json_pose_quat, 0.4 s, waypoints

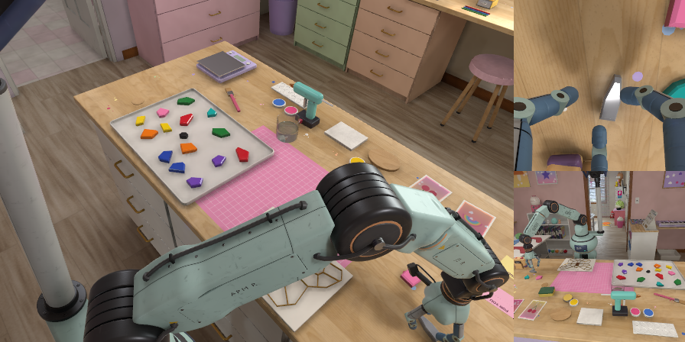R 502 -299 44, -1 1 -100, 82 -58 -2, 52, tips 0 -34 147, 29 17 146, -29 17 147. Base. Camera -42 -287 891, 48 52 -71, 75 -66 2
{"arm": {"position": [0.502, -0.299, 0.044], "rotation": [0.006, -0.887, -0.461, 0.005], "gripper": 0.052, "thumb": [0.000, -0.034, 0.147], "index": [0.029, 0.017, 0.146], "middle": [-0.029, 0.017, 0.147]}, "base": [0.000, 0.000, 0.000]}

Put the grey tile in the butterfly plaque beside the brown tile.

{"arm": {"position": [0.511, -0.321, 0.038], "rotation": [-0.002, -0.925, -0.380, 0.001], "thumb": [0.000, -0.035, 0.147], "index": [0.029, 0.017, 0.147], "middle": [-0.029, 0.017, 0.146]}}
